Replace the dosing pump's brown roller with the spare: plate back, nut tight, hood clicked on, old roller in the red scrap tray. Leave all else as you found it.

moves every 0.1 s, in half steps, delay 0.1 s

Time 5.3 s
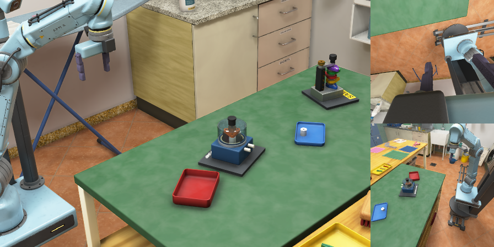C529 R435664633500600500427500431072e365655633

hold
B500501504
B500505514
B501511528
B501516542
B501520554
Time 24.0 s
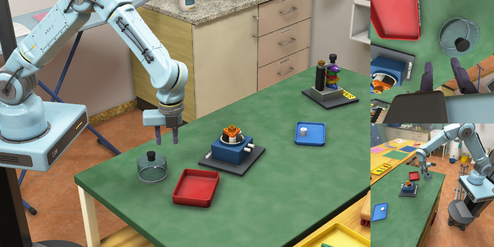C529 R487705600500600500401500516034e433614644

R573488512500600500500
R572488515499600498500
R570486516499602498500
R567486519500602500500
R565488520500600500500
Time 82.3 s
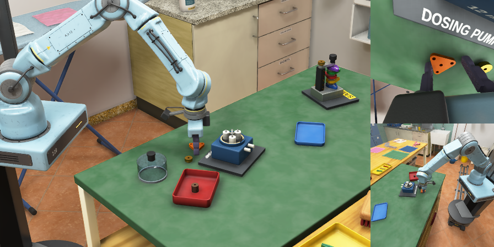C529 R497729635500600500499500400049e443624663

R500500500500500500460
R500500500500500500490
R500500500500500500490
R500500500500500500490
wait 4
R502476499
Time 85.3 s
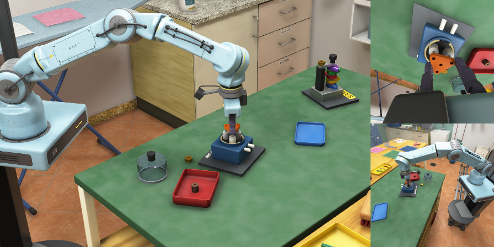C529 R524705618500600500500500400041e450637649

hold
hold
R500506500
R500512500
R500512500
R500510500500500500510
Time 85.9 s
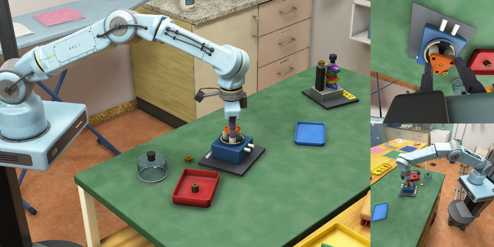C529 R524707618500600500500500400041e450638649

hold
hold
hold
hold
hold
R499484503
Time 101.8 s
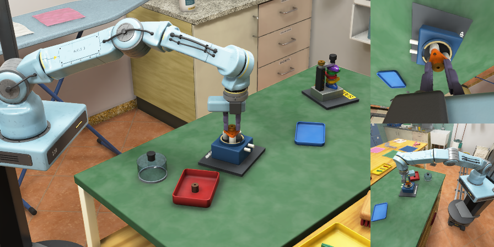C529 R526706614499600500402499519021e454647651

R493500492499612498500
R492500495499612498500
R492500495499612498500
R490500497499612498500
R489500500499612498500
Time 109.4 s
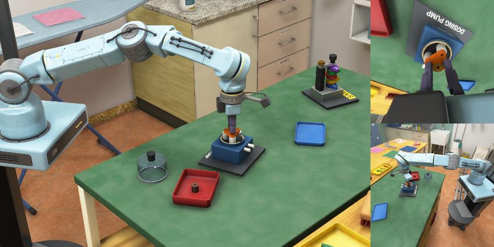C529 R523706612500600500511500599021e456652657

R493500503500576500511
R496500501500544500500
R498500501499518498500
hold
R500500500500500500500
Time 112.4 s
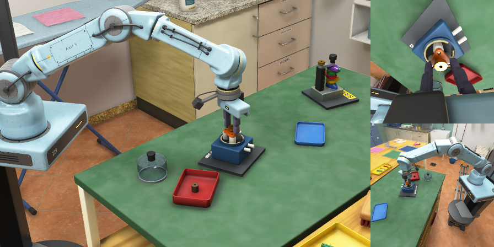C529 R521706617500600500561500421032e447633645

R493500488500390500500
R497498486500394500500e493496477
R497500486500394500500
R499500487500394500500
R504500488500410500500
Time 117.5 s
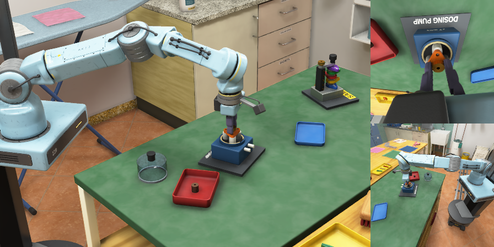C529 R523706612501600500541500591022e456653660

R498506501501522502500
hold
hold
R500502500
R500500500500502500513
hold
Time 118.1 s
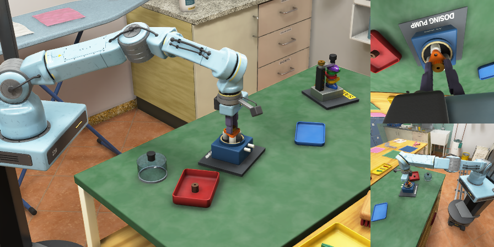C529 R522706612500600500549500587021e457654660

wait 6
R501500502
hold
hold
R498486501
R494474496500494500500
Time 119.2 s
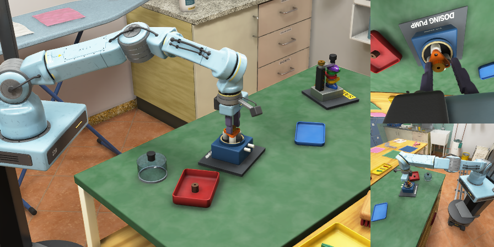C529 R522706612500600500550500587034e457654660

R480474488500466500500
R464488479500438500500
R452498476500420500500e483456513
R444502477500412500503e481452512
R439504476498406501500
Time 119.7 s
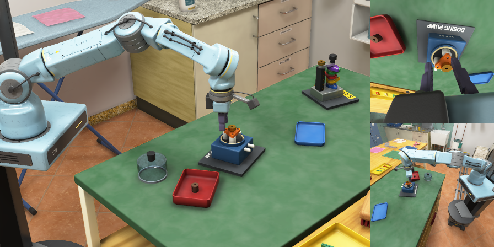C529 R514702607500600500503500600034e453642662

R438504477498404501500
R438504479501404502500
R435506480501402502503
R434506485498402501503
R432504485498402501500
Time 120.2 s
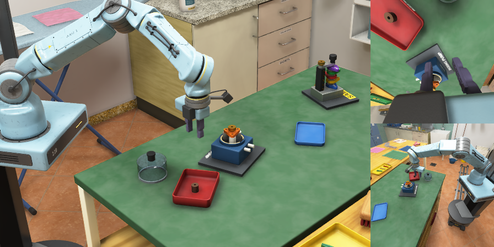C529 R497704602500600500423500563037e443625659

R433504487501404502500
R430506486501404502500e457448472
R427508489500404500500
R429510493498404501500
R444510494498420501500
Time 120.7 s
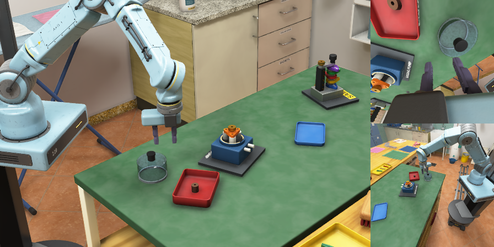C529 R478706598500600500403500477038e431610650

R463512497500440500500
R480510499501466502500
hold
R500500500
hold
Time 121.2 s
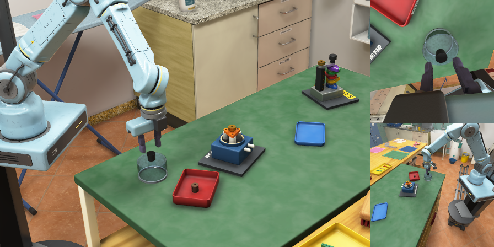C529 R470708598500600500418500443038e427607646

hold
hold
R499512498
R497524497
R497530497
R497526499
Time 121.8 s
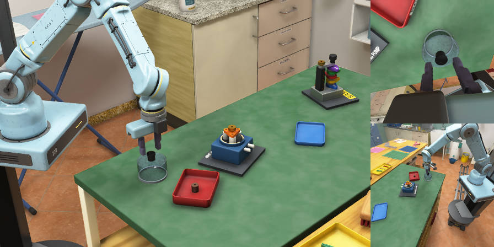C529 R470711597500600500418500443038e429609645

R497522497
R494516496
R497508497
hold
R500500500
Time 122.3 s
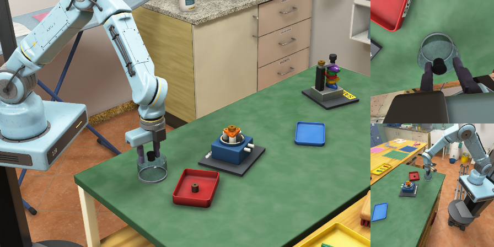C529 R469715597500600500418500443038e430610644

R500500500500500500462
hold
hold
hold
hold
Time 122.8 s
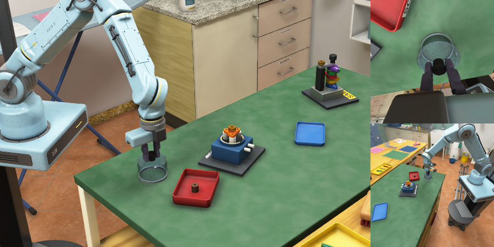C529 R469715597500600500418500443023e430610644

hold
hold
hold
R503478501500498500500
R508454505500494500500
R528434511499490498500
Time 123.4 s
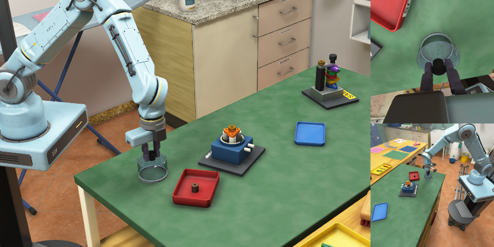C529 R470712597500600500418500442023e428608645

R552428518500488500500
R571436524500486500500
R584448530500486500500
R589460532500488500500
R591462531500488500500
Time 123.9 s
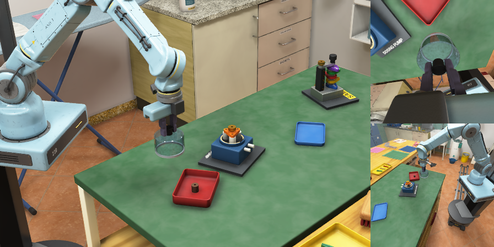C529 R484697602500600500425500434023e428608649

R589464532500488500500
R589464530500488500500
R587466531499488498500
R586468529499488498500
R579482527502486499500
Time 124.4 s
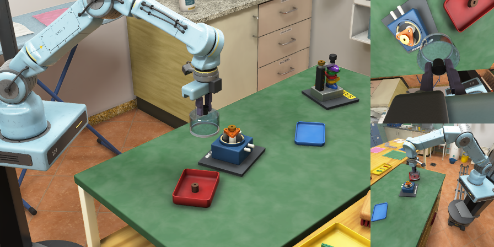C529 R509687611499600499433499426023e438619649

R571500524502486499500
R558514518499488498500
R532534511499492498500
R510548505
R500548500
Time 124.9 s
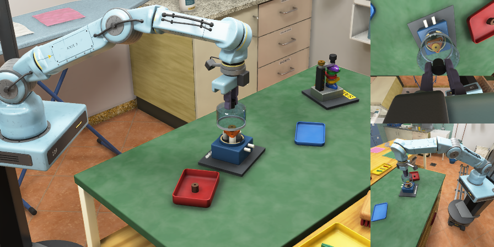C529 R525690617500600500442500419023e449636645

R500538500
hold
R500502500
hold
hold
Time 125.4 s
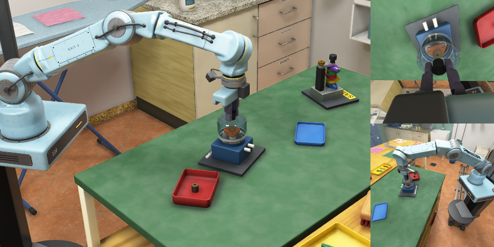C529 R525696617500600500442500419023e449637646

R500506500
R499510498
R500512500
R500510500
R500510500
R500510500
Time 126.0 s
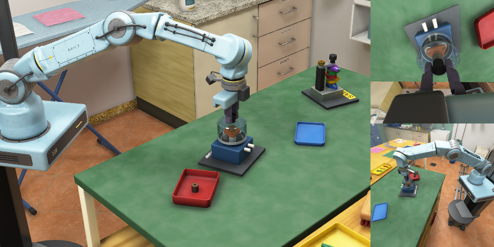C529 R525699617500600500442500419023e450638646

R500510500
R500510500
hold
hold
R500512500e505506507
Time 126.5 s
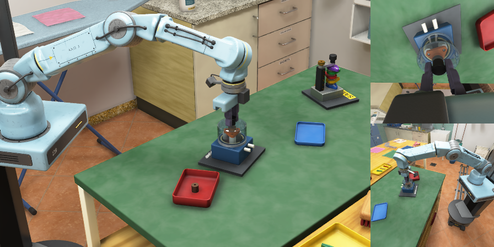C529 R525700617500600500442500419023e450638646

R500520500
R500526500
R500530500
R500532500
hold
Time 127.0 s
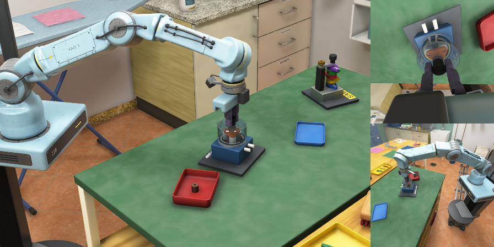C529 R525701617501600499442500419023e450638647

hold
R500522500
R500514500
R500504500
R500496500
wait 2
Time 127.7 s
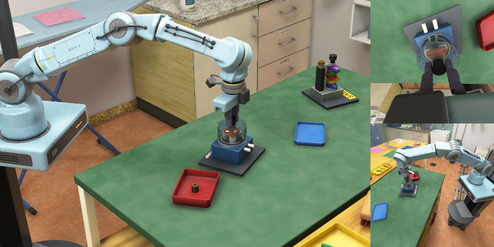C529 R525701617500600500442500419023e450638647

R500496500500500500513
hold
hold
hold
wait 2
R500498500
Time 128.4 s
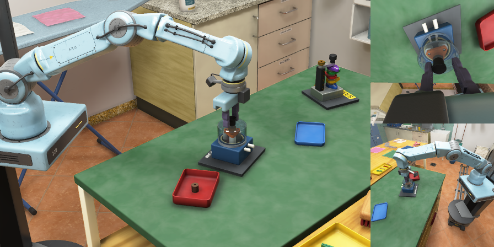C529 R526700617501600500442500419036e450638647

R501484504
R502464506
R494444507
R481436507501500502536
R459444511
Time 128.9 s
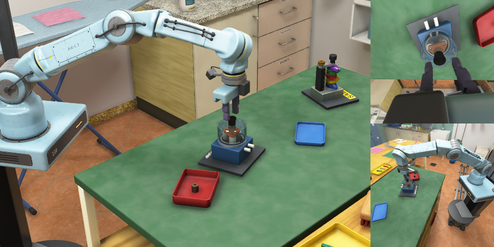C529 R525691618500600500442500419036e448634647

R440464517
R434476519
R440484517
R461492511
R485498506500500500500
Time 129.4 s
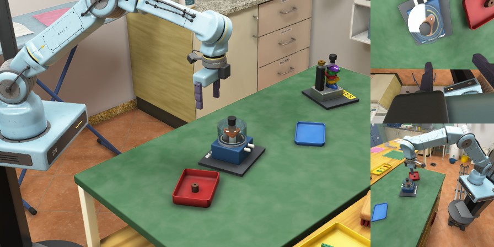C529 R511683622500600500442500418072e437617654

R498502501
hold
hold
hold
hold
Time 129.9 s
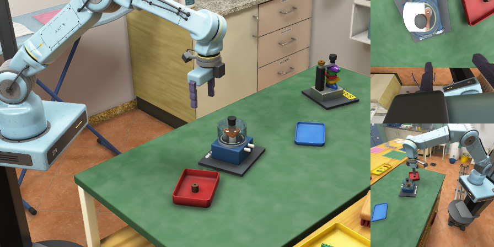C529 R509683622500600500442500418072e436615655

hold
hold
hold
hold
hold
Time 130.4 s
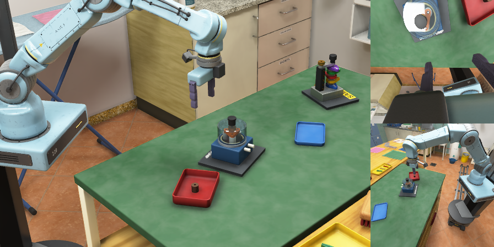C529 R509683622500600500442500418072e436615655

hold
hold
hold
hold
hold
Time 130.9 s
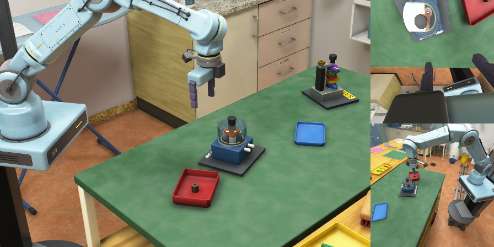C529 R509683622500600500442500418072e436615655

done
